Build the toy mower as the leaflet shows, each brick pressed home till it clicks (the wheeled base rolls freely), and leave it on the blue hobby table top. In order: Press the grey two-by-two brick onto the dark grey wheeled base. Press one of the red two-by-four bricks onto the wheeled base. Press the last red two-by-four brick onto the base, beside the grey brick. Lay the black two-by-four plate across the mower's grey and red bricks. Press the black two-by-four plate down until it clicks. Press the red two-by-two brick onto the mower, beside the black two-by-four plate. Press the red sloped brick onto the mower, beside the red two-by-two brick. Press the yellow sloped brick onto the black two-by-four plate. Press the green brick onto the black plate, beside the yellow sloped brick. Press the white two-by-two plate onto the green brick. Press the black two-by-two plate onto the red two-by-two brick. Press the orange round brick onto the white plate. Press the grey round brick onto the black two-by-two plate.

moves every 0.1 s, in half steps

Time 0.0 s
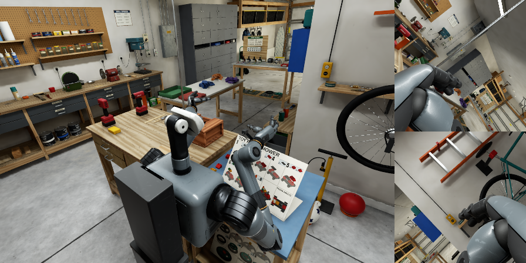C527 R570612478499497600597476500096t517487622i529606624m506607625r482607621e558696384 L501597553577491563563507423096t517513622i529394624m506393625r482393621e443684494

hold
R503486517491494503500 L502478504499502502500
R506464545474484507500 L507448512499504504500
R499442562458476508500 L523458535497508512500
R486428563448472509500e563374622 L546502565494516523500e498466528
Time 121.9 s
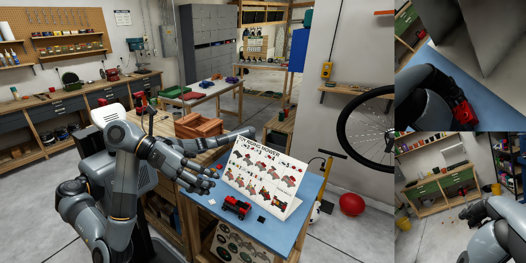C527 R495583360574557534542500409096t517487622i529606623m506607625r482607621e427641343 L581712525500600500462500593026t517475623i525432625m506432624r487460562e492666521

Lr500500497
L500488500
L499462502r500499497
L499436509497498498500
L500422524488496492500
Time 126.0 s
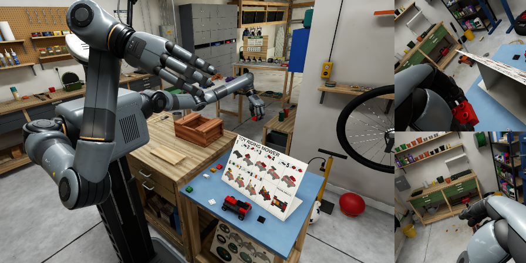C527 R495521360574557534542500409096t517487622i529606623m506607625r482607621e427580343 L581629534507599489460513591026t517475623i525432625m506432624r486457556e493595525

L500492500
hold
L500498500
R500496500
hold
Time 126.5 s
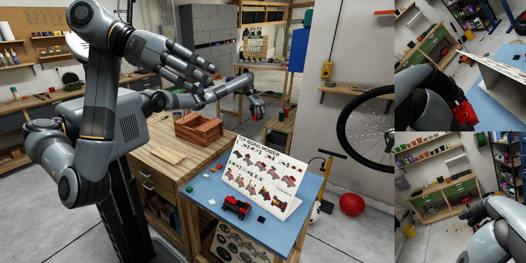C527 R495521360574557534542500409096t517487622i529606623m506607625r482607621e427579343 L582629534507599489460513591026t517475623i525432625m506432624r486457556e493595525

L496496495500502500500
L486490471502506501500
L471486442502510501500
R498500499 L458496419502516501500
L448512405501522503500
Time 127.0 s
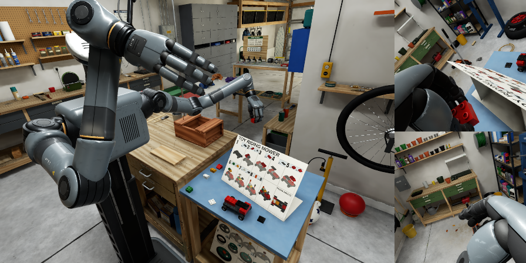C527 R495521360574557534542500409096t517487622i529606623m506607625r482607621e427579343 L575628521505599490468511594026t517475623i525432625m506432624r486457556e487603527

L447526399501528503500
L449536400501530503500
L451544402502532501500
L451552404503534502500e477532492
L453554405503536502500e481512504
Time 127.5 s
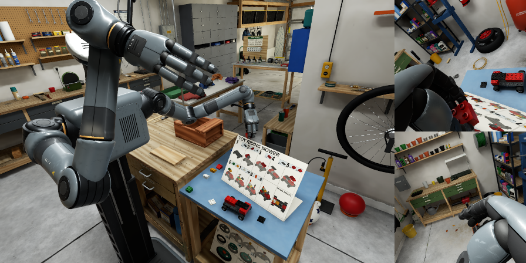C527 R495521360574557534542500409096t517487622i529606623m506607625r482607621e427579343 L561639495502600492496508600026t517475623i525432625m506432624r486457556e479615524

L453556408502536501500e487506505
L452560410502536501500e492512494
L453564413503536502500
L456566415502536501500
L458570416502536501500
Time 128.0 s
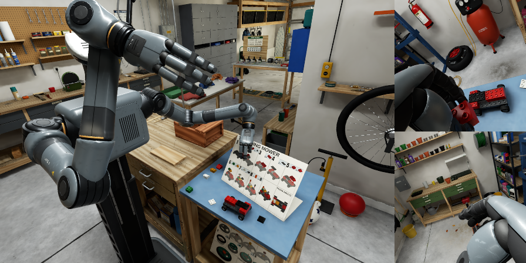C527 R495521360574557534542500409096t517487622i529606623m506607625r482607621e427579343 L549656471499600495529505595026t517475623i525432625m506432624r486457556e477619522

L458572419503534499500
L459574422503534499500
L459578424503532499500
L462582428503530499500
L464586432503526499500
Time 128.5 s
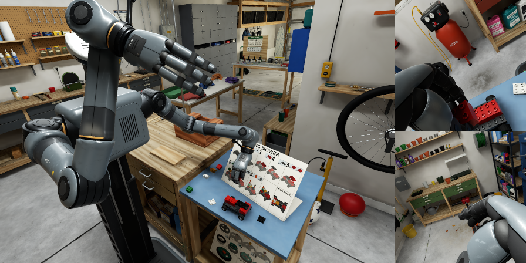C527 R495521360574557534542500409096t517487622i529606623m506607625r482607621e427579343 L538677451498600499556502583026t517475623i525432625m506432624r486457556e479625513

L469588438501524498500
L475584454501518498500
L483570472501512498500
L490540486
L498514496
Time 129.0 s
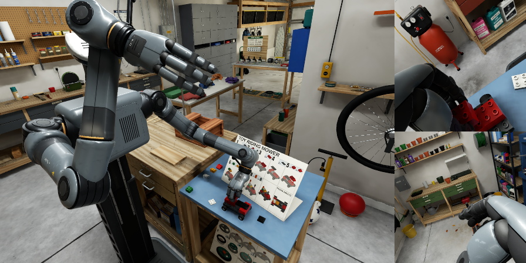C527 R495521360574557534542500409096t517487622i529606623m506607625r482607621e427579343 L534694441499600501566500575026t517475623i525432625m506432624r486457556e481630504

L500500500
hold
hold
hold
L498506503t503473491i499516495m500514495r500500501
L497512505497500501500t504463484i498521492m500519492
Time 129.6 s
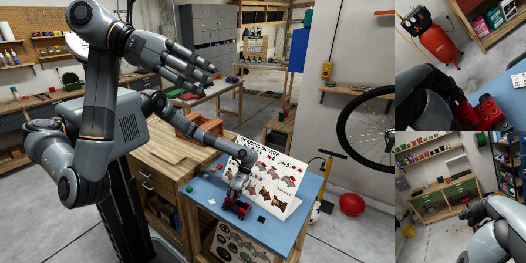C527 R495521360574557534542500409096t517487622i529606623m506607625r482607621e427579343 L533695442499600500566500575026t517475623i525432625m506432624r486457557e480630504

L498514503t505462484
L501514498t505461484i498521493m500519492r500500499
hold
hold
hold
hold
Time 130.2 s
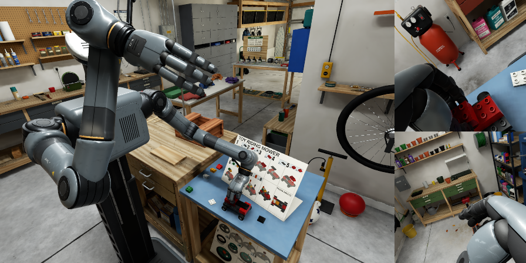C527 R495521360574557534542500409096t517487622i529606623m506607625r482607621e427579343 L533698442499600499566501575025t516474623i525433624m506433624r486457556e480630503

L499500502501496498500
L499500502504494498500
hold
hold
L500504500
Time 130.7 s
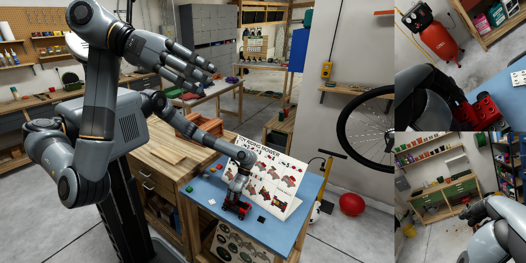C527 R495521360574557534542500409096t517487622i529606623m506607625r482607621e427579343 L533698442499600501564500577025t516474623i525433624m506433624r486457556e480630504

L500508500
L498510499
L498510499t507461483i498521492
L497512501
L497518501
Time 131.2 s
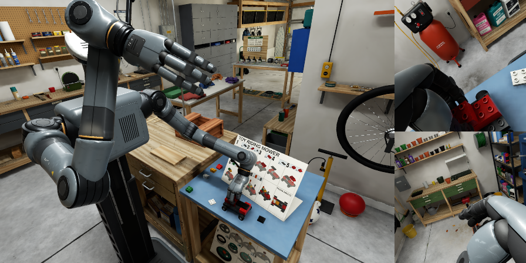C527 R495520360574557534542500409096t517487622i529606623m506607625r482607621e427579343 L533699442500600501564500577025t516475624i525433624m506433624r486457556e480630504

L499522502
L499524502t505460482i498519493
hold
L496524502
hold
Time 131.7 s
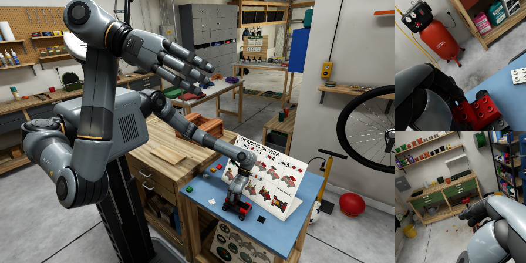C527 R494520360575557534542500409096t517487622i529606623m506607625r482607621e427579343 L534699442500600500564499577025t516475623i525434624m506433623r486457556e480631503

hold
L496526502
hold
hold
L497528505
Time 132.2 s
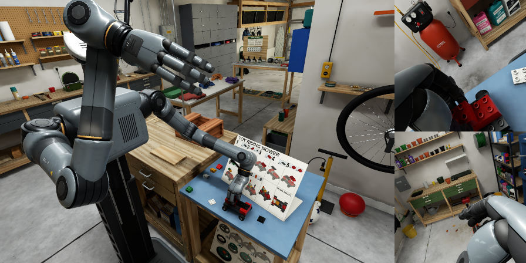C527 R494520360575557534542500409096t517487622i529606623m506607625r482607621e427579343 L534699441501600500564499577025t516475623i525434624m506434623r486457556e480631503

hold
hold
L496514502
L496504502
L499502502
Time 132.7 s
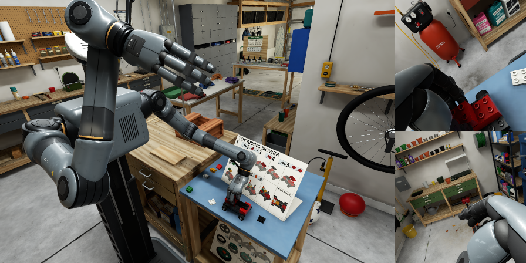C527 R495521360574557534542500409096t517487622i529606623m506607625r482607621e427579343 L533699442500600501564500577025t515475623i525434624m506433624r486457556e480631504

hold
hold
hold
hold
hold
